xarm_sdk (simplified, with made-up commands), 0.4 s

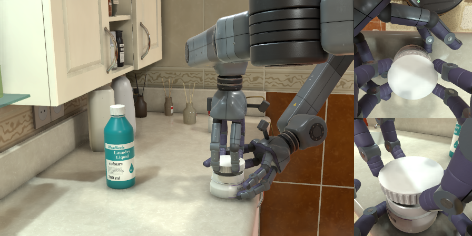R 490 -251 915, 79 50 -35, 54 -84 0, 151, tips 22 -92 172, 22 80 175, -22 48 176, -22 -50 176. L 491 -247 966, 1 0 -100, 13 99 0, 62, tips 23 40 175, 22 -42 175, -22 -42 175, -22 41 175. Camera 498 814 1340, 11 -96 -24, -99 -11 -1
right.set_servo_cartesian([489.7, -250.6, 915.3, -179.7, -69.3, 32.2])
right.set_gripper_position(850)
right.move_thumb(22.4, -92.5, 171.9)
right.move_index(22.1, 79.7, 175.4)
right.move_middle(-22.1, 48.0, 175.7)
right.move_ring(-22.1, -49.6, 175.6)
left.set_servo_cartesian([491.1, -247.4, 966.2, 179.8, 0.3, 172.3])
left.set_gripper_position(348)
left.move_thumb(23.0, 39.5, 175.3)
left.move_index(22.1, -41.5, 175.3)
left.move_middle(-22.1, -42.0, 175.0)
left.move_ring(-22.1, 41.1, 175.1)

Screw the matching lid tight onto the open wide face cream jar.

right.set_servo_cartesian([489.8, -250.9, 914.2, -179.8, -69.3, 32.3])
right.move_index(22.1, 79.2, 175.5)
right.move_middle(-22.1, -2.8, 159.4)
right.move_ring(-22.1, 1.7, 159.9)
left.set_servo_cartesian([490.5, -247.8, 957.1, 179.8, 0.2, 172.3])
left.set_gripper_position(264)
left.move_thumb(21.8, 6.8, 164.7)
left.move_index(24.1, 6.5, 157.4)
left.move_middle(-20.1, 6.0, 157.0)
left.move_ring(-20.1, -5.9, 157.1)
